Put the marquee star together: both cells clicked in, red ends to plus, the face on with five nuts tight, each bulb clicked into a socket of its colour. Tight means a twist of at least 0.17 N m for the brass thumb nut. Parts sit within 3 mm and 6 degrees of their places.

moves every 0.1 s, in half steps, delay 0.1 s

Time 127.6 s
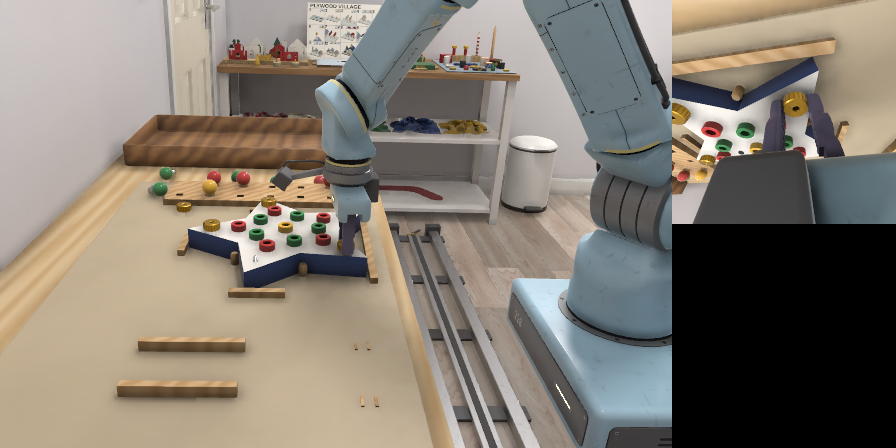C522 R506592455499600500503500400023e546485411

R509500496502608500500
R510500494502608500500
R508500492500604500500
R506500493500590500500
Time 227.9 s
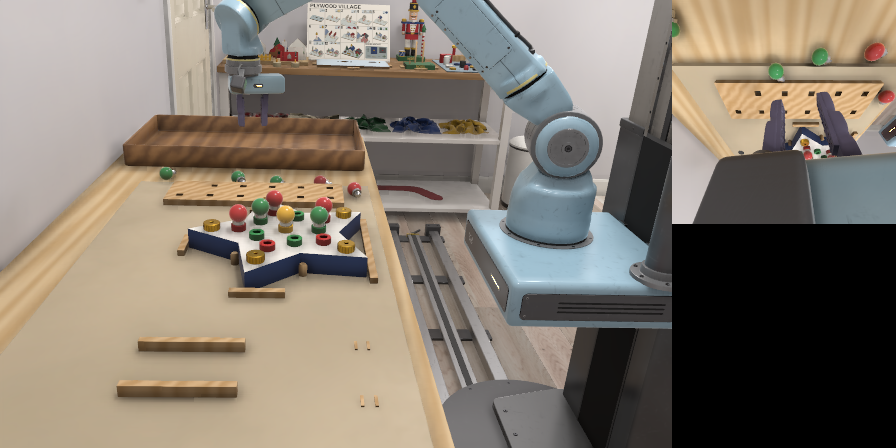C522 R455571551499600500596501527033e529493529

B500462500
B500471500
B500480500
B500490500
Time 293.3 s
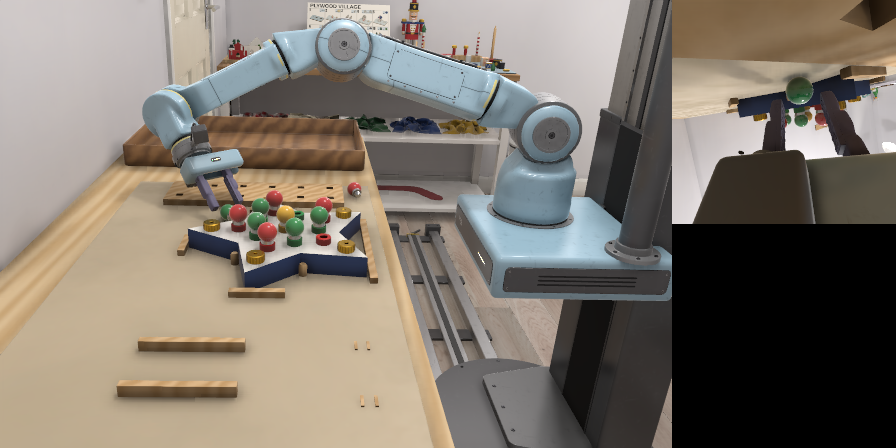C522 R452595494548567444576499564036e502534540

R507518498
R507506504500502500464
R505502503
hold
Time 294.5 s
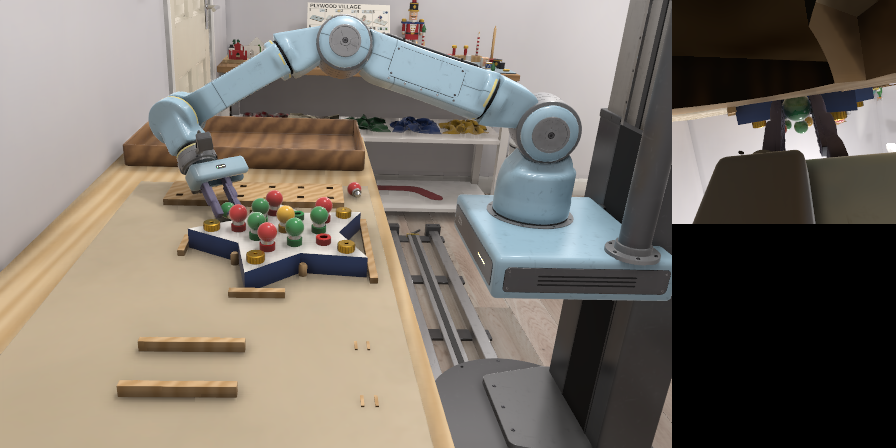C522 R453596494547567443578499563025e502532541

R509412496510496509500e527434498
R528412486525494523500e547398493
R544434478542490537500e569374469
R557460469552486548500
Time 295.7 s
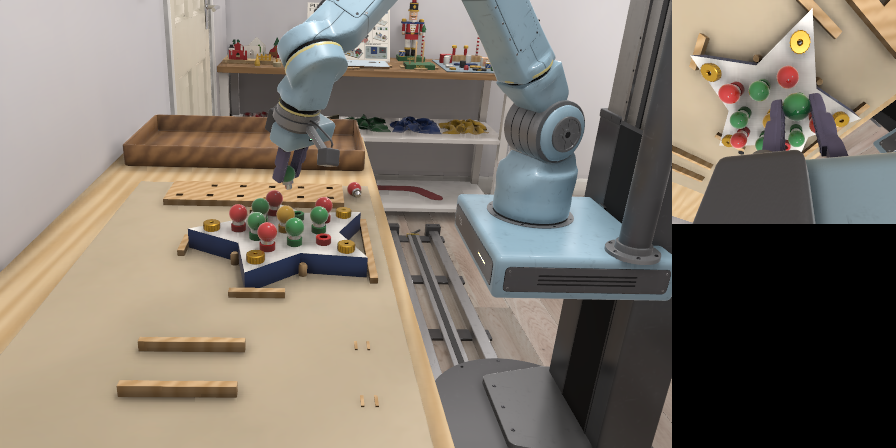C522 R480577480471593522562500579025e546482510

R514532491512496517500
R504530499
hold
R500502500
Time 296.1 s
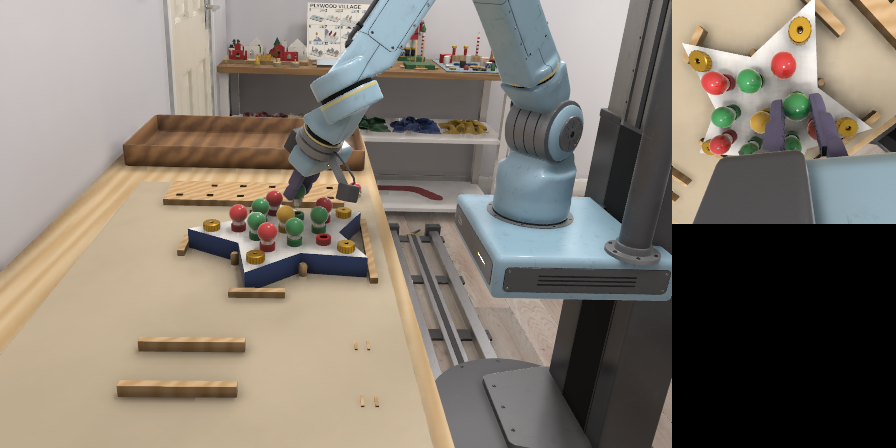C522 R483582478460587528559501581025e551482501

hold
hold
R500502500
R500506500502500500500
R500510500
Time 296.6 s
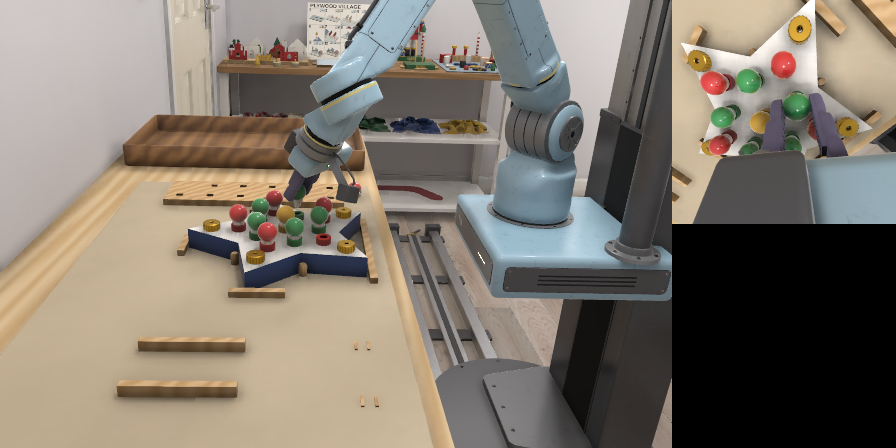C522 R483582478460587528559501581025e551483500

R500512500
R500514500
R500516500
R500516500
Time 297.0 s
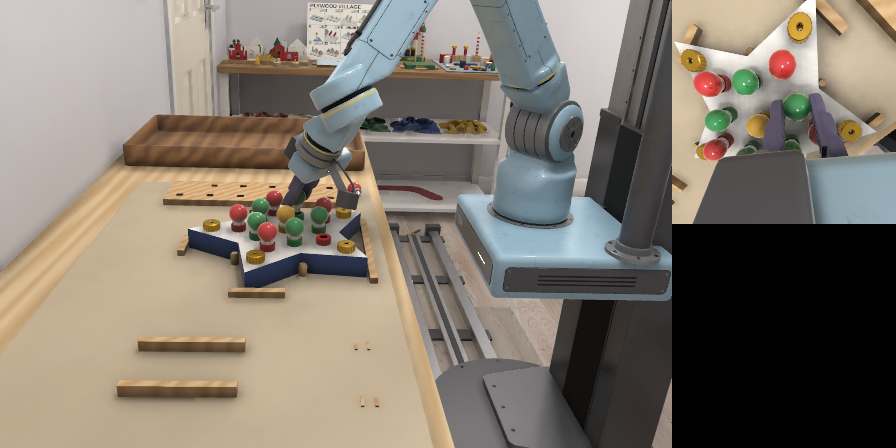C522 R483585478460587529559500580025e550484499

R500516500
R500516500
R500520500500500500500
R500522500
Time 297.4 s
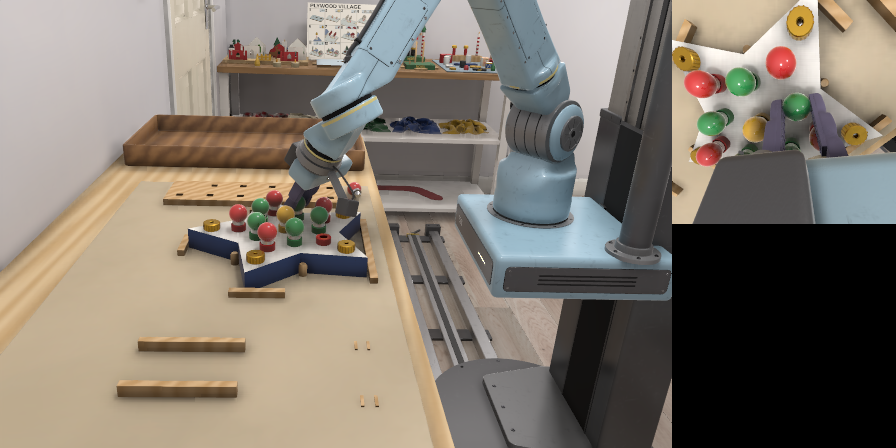C522 R483587478459587529559501581025e549485498

R500524500
hold
hold
R500510500
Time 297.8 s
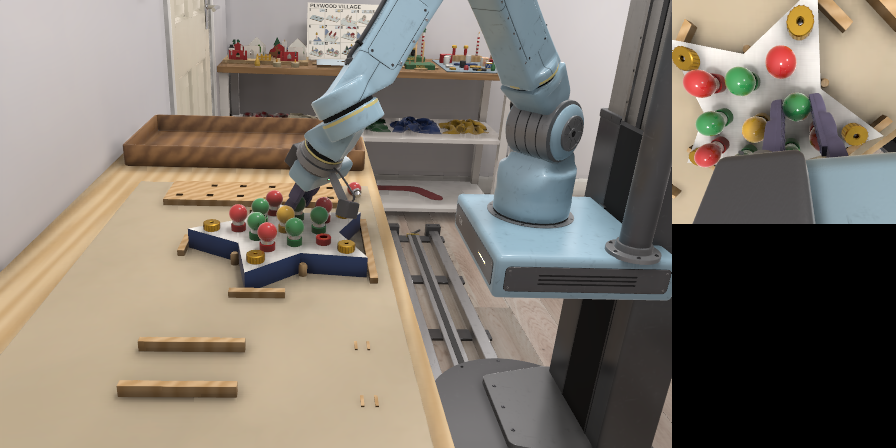C522 R483587478459586530559500581025e549485497

R500502500499500498510
R500500500498500500508
R500498502
hold
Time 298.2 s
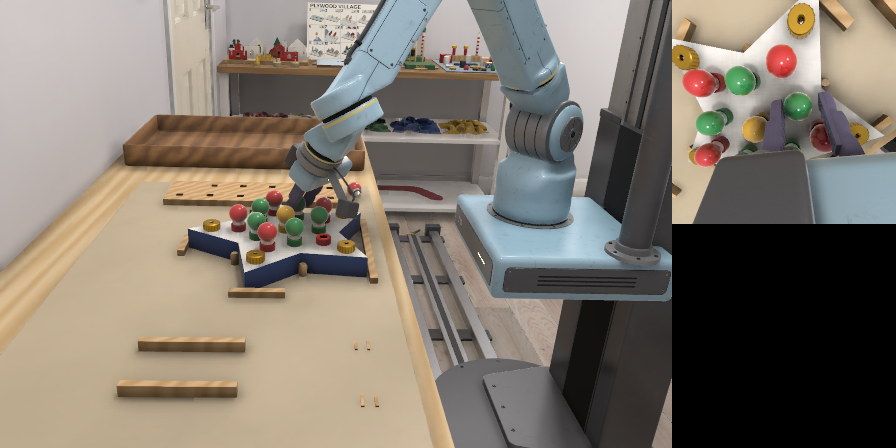C522 R483587478459586529559501581034e549485497

R500496500
R499490498
R497478497
R499458498
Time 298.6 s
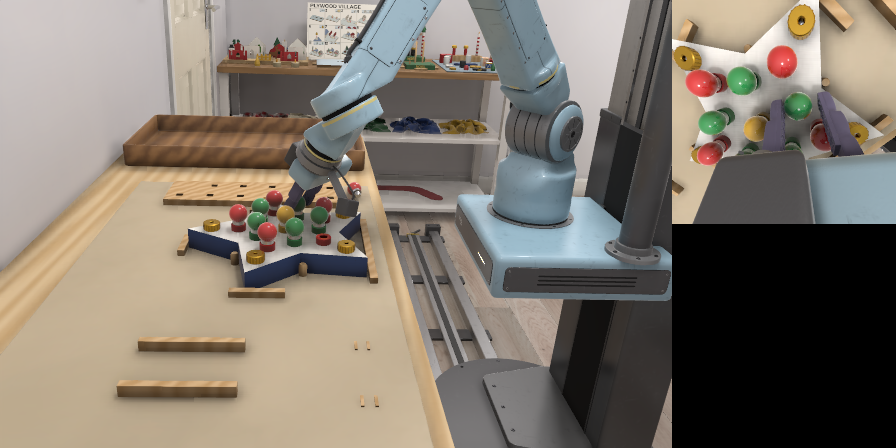C522 R483586478459587529559501581034e549485498

R501440502499498498500
R514450520498488493500
R524472539494476490514
R535490558492466484500
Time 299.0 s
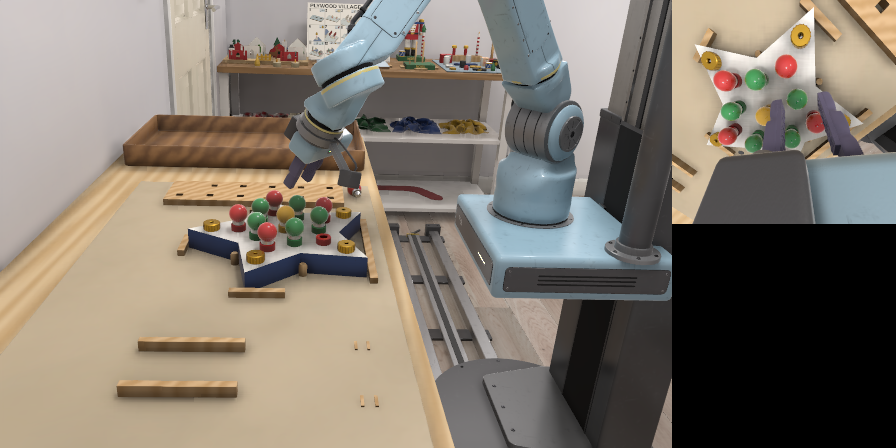C522 R484576479460588527556500583034e554479504

R544498572491458479500
R547500577491456477500
R546500573493458478500
R543500570495460478500
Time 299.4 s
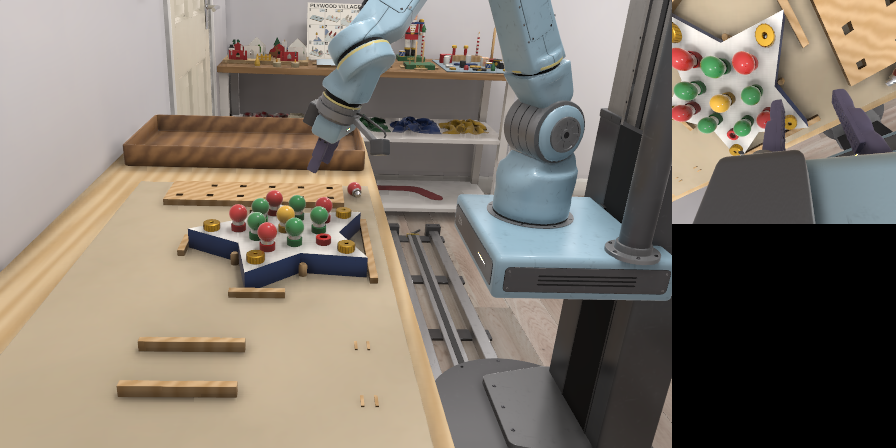C522 R493575494467594510530500595048e560472521

R543504570497460479500
R544510572499458477500
R545516577502458476500
R545530577501458478500
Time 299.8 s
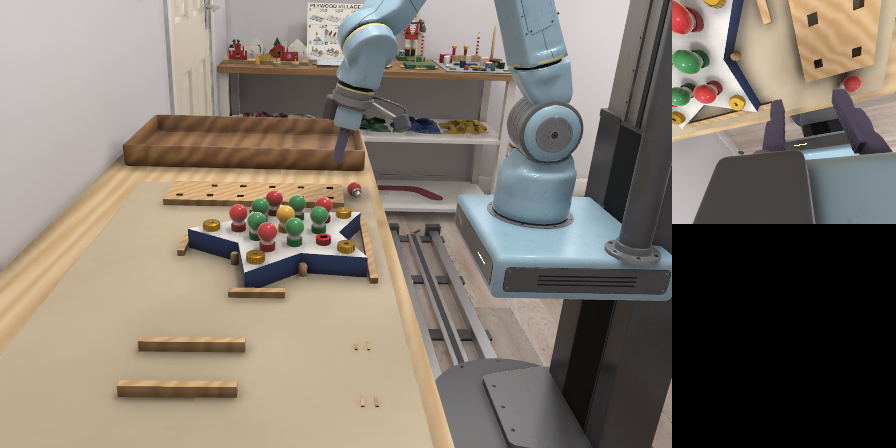C522 R502576509482598500500500600048e564469534

R544556574503458478500
R534568562504466483500
R520556536504482491500
R511534515503492497500
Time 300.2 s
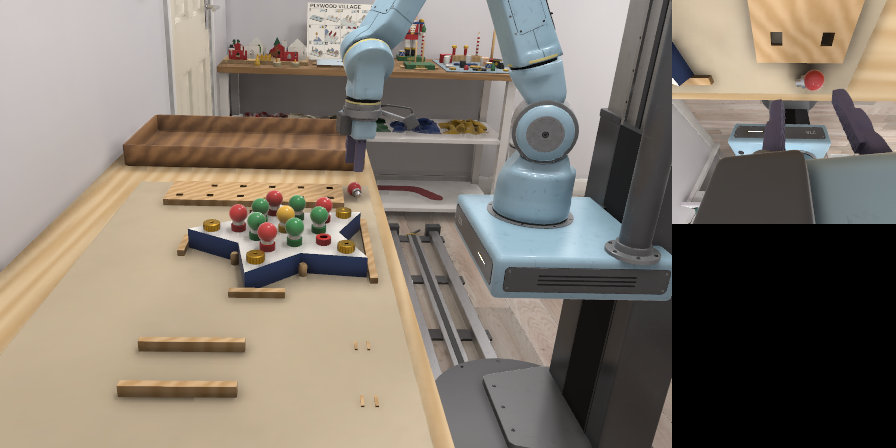C522 R511586525497600499471500596048e559471543

hold
hold
R500500500500500500500
hold
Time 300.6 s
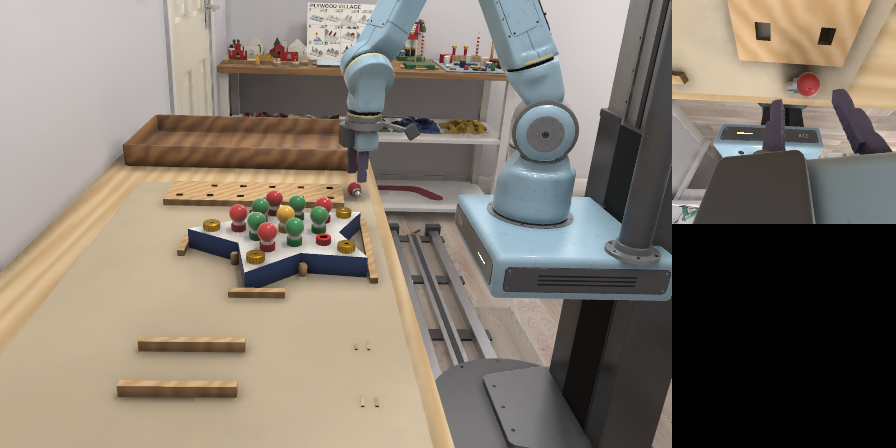C522 R513591527499600500468500595048e556472543

hold
R498506500
R498512500
R500524500
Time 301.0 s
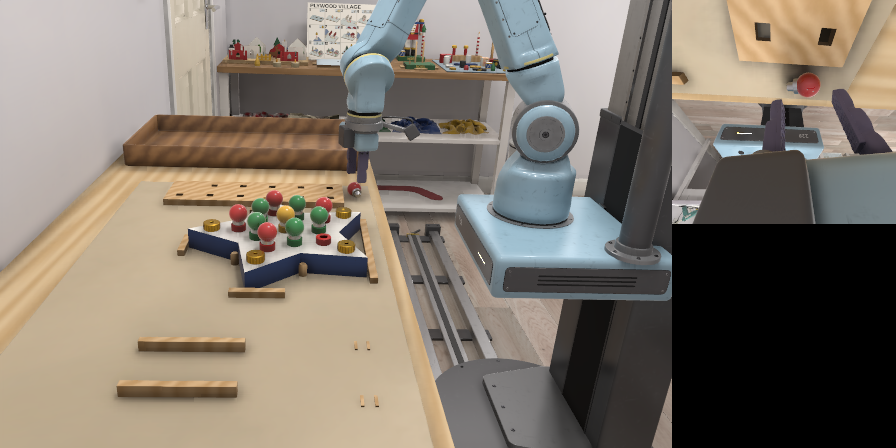C522 R512591527499600500468500595048e555473544

R502532500500502500500
R500534500
R500528500
R499516506
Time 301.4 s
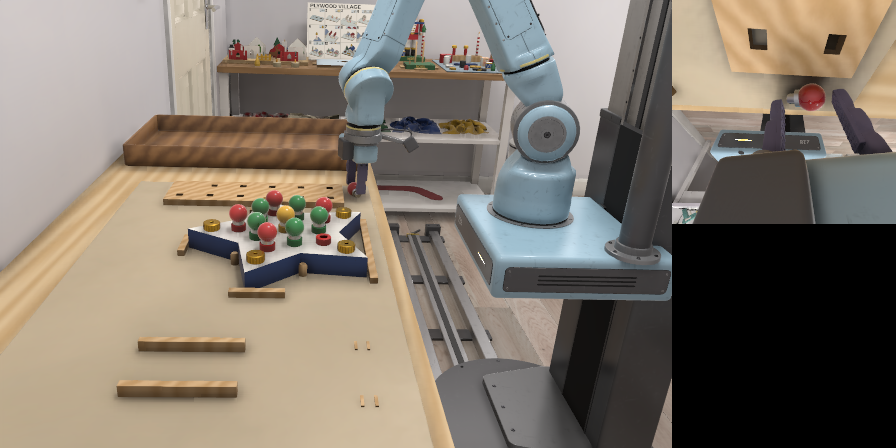C522 R512598527499600500468500595048e549476543

R498508508500500500460
R497502505500500500460
R498500501500500500460
R500500502500500500461
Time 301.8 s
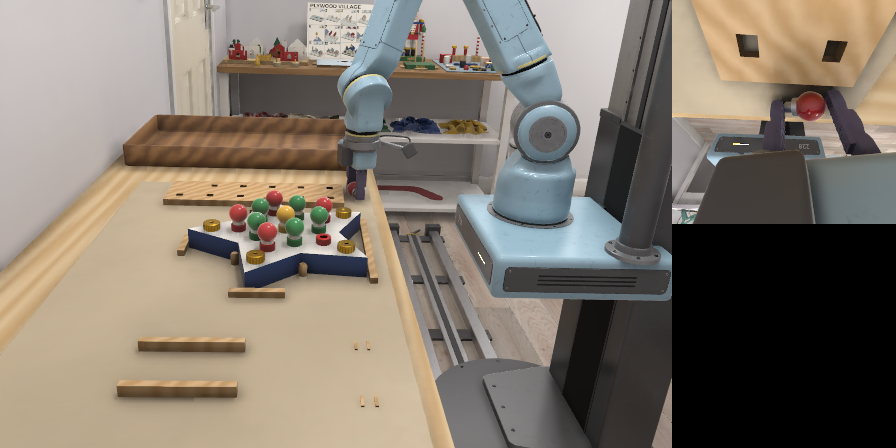C522 R512600528499600500468500595039e547477543

hold
hold
hold
hold
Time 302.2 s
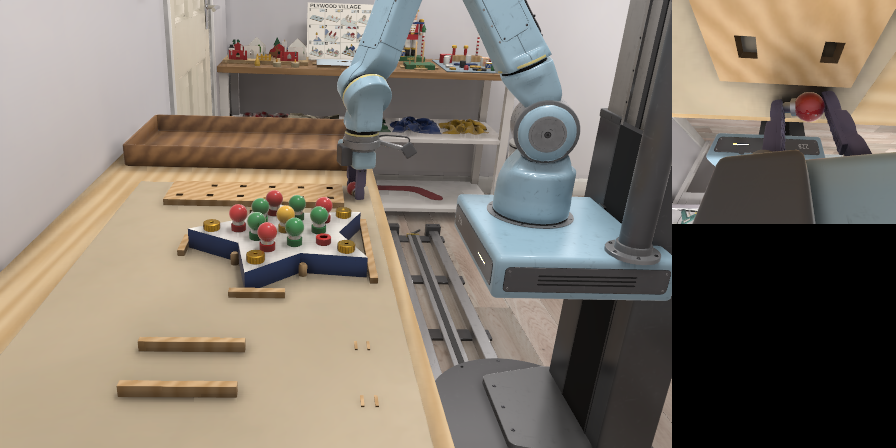C522 R512600528499600500468500595037e547477543

R500484498e512494509
R499472496
R497474487500498500500
R491486469500492500500
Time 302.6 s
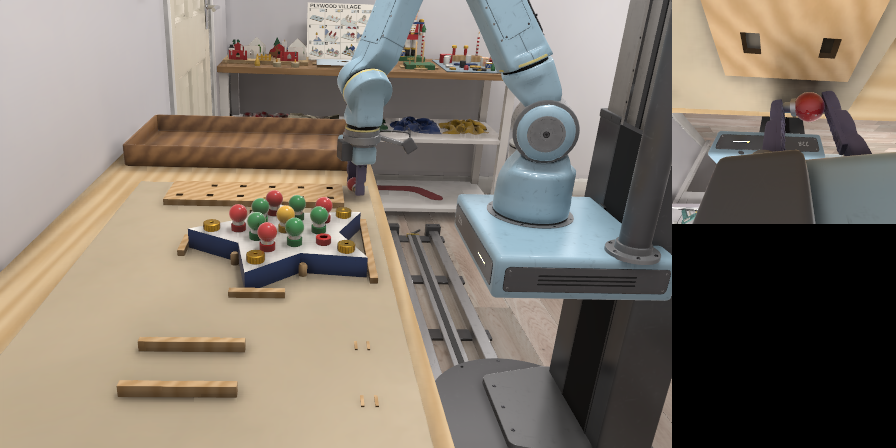C522 R512597528499600500468500595037e550475544

R482494438500484500500
R475498409500478500500
R472502396500476500500
R471502398500476500500
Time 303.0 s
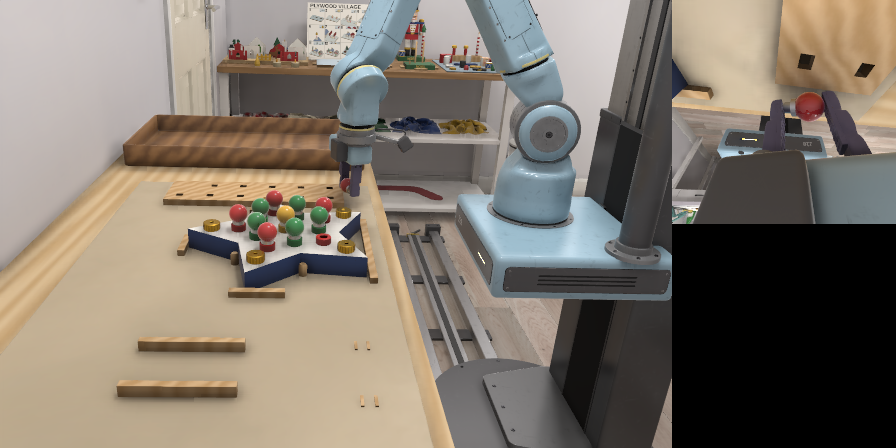C522 R508595515499600500458500591037e548476539

R479510425500480500500
R487518452500488500500
R493516480
R498510493500498500500
